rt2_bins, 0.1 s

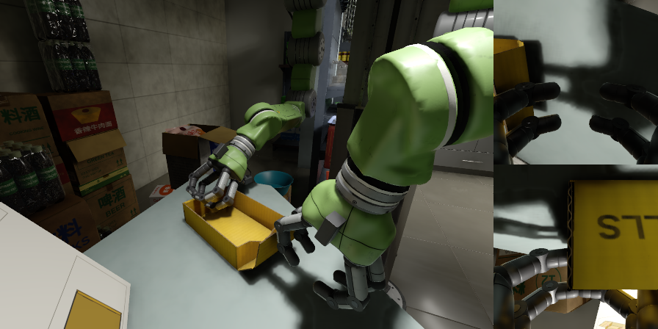R 542 -80 35, 81 5 -59, -7 100 -1, 2, tips 18 -9 129, 18 9 127, -18 7 129, -18 -3 128. L 505 194 43, 1 -31 -95, -4 95 -31, 36, tips 19 29 132, 18 -22 131, -18 -22 131, -18 22 131. Base. Camera 722 330 304, -57 -73 -38, -78 62 -2

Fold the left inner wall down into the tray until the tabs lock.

0 128 128 128 128 128 128 255 128 128 128 128 128 128 128 128 128 128 128 128 129 118 127 124 127 128 201 128 126 128 128 128 128 128 128 128 128 128 128 128 128 128
